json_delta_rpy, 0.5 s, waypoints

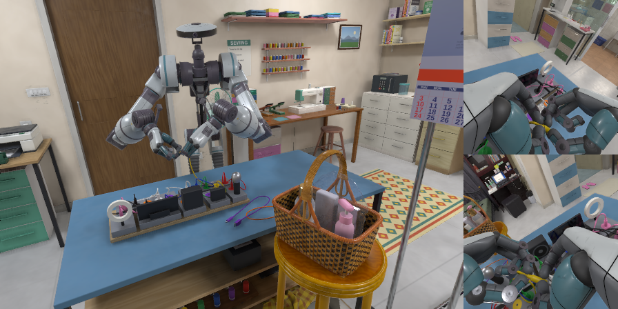R 714 -156 189, 13 79 -60, 92 -32 -22, 0, tips 24 45 133, 27 69 135, 9 56 79. L 721 -140 205, -38 -64 -67, -92 32 21, 0, tips 24 -46 134, 27 -69 136, 8 -55 93. Base. Camera 1792 -115 576, -92 16 -35, 19 98 -4

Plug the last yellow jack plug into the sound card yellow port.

{"right": {"position": {"x": 0.1, "y": 0.0, "z": 0.0}, "thumb": {"thumb_x": 0.8, "thumb_y": 4.4, "thumb_z": -1.3}, "index": {"index_x": 1.2, "index_y": -6.6, "index_z": -3.9}, "middle": {"middle_x": 0.0, "middle_y": 0.2, "middle_z": 0.6}}, "left": {"position": {"x": -0.4, "y": -0.2, "z": -0.1}, "thumb": {"thumb_x": 0.8, "thumb_y": -4.6, "thumb_z": -1.8}, "index": {"index_x": 0.7, "index_y": 2.8, "index_z": -2.1}, "middle": {"middle_x": 0.0, "middle_y": -0.1, "middle_z": -1.9}}}
